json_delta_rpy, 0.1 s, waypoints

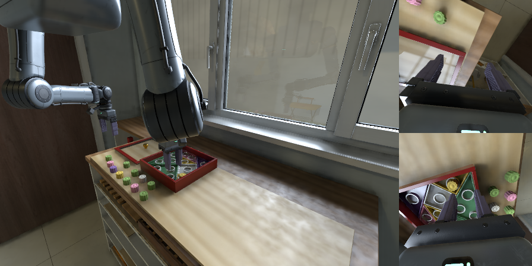R 232 -137 842, 0 1 -100, -97 26 0, 40. L 271 359 870, 0 0 -100, 0 100 0, 94. Base. Camera -236 -567 1206, 79 51 -35, 55 -84 1

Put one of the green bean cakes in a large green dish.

{"right": {"position": {"x": -53.7, "y": 43.5, "z": -6.1}, "rotation": {"roll": -0.6, "pitch": 0.1, "yaw": -11.3}}, "left": {"position": {"x": -0.3, "y": 0.1, "z": 0.0}}, "base": {"forward": 0.1, "left": 0.1, "turn_left": 0.0}}
